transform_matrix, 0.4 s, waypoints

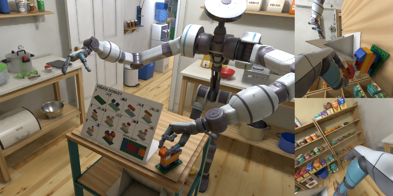R 680 -692 1146, 52 62 -59, 76 -65 0, 119, tips 21 -14 152, 30 130 154, 6 130 155. L 859 25 995, 77 -28 -57, 33 94 -2, 17, tips 20 -31 153, 23 -82 155, 9 -55 79. Base. Camera 1573 311 1628, -78 -43 -45, -51 86 6
right matrix: 0.381 0.764 0.521 0.680 0.452 -0.645 0.616 -0.692 0.807 0.001 -0.591 1.146; gripper: 0.119; thumb: 0.021 -0.014 0.152; index: 0.030 0.130 0.154; middle: 0.006 0.130 0.155
left matrix: -0.542 0.330 0.773 0.859 0.174 0.944 -0.280 0.025 -0.822 -0.017 -0.569 0.995; gripper: 0.017; thumb: 0.020 -0.031 0.153; index: 0.023 -0.082 0.155; middle: 0.009 -0.055 0.079
base: 0.000 0.000 0.000

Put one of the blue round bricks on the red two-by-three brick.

right matrix: 0.381 0.764 0.521 0.680 0.452 -0.645 0.616 -0.692 0.807 0.001 -0.591 1.145
left matrix: -0.543 0.330 0.773 0.837 0.170 0.944 -0.283 0.031 -0.823 -0.023 -0.568 1.027; gripper: 0.033; thumb: 0.021 -0.021 0.153; index: 0.021 -0.095 0.155; middle: 0.009 -0.054 0.090
